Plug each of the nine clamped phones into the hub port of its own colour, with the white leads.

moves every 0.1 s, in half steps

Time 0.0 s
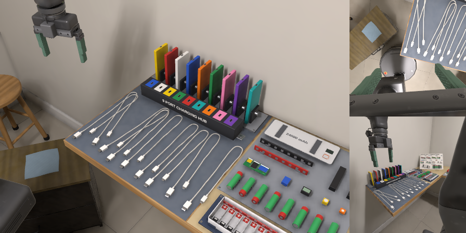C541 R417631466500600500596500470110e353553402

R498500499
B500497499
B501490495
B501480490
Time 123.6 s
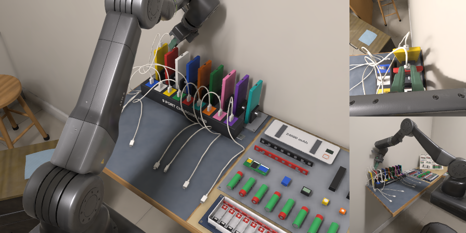C541 R492661532455582535561500580011e474577436

hold
R500504496
R500512496
R502512496
R501508498
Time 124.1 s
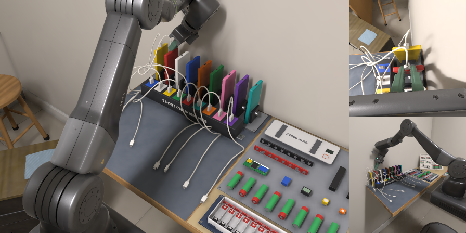C541 R492663531455582535560500580011e474578437

R501506498
R499510497
R499516497
R499522497
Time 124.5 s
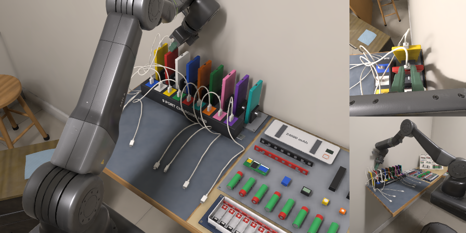C541 R492664531454582535561499580011e474578437

R499526497
R499528497
R499528497
hold
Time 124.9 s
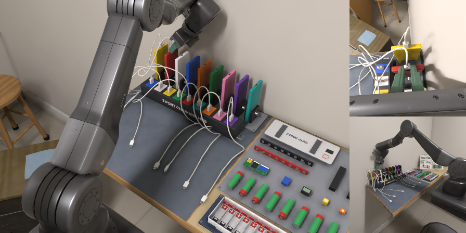C541 R492666532454581536560499580011e475579437

hold
R499512497
R499502497496500498512
R499500497
hold
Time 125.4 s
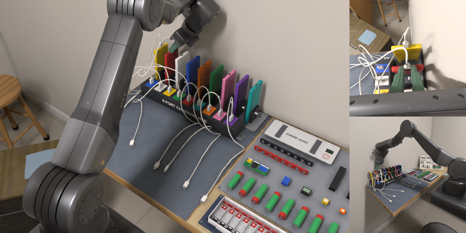C541 R492666531454582535560500580022e475579437

hold
R498496495
R505486489
R510474480
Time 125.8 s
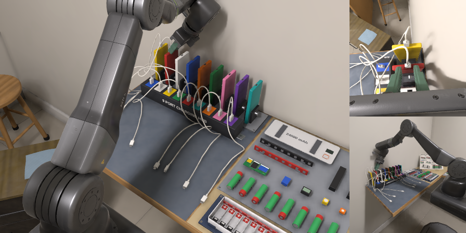C541 R493664530454582535561500580023e475578437

R501462458
R482456437496502498500
R458456419483510494500
R441462408468518488500
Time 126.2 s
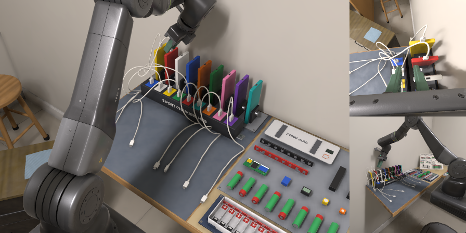C541 R488656517458586530564504576023e470566428

R429468404453526483500
R426474405443532480500
R424492406437534478500
R422510410437536478500
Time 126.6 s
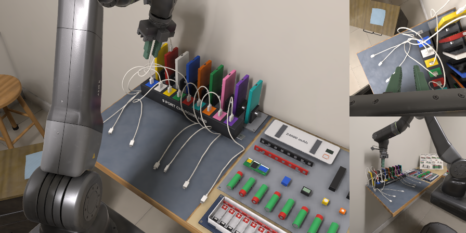C541 R472652497476597501582520554023e456555419

R421530416437536478500
R425544422437536478500
R425554427435536479500
R426556430436536480500
